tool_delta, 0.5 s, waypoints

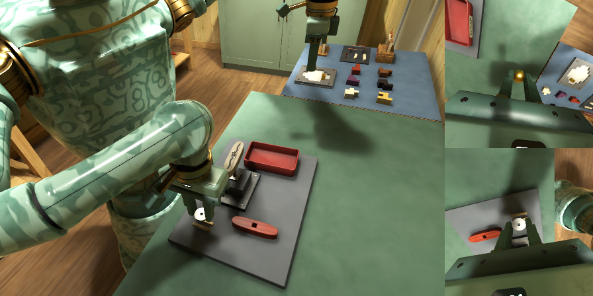R -70 442 306, 0 100 1, -91 0 41, 28. L 211 321 663, 1 100 -1, 29 0 96, 23. Base. Camera 1368, -4 67 74, 100 6 0

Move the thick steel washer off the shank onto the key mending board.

R500501531501500500473 L500500500500500500477 B500500500
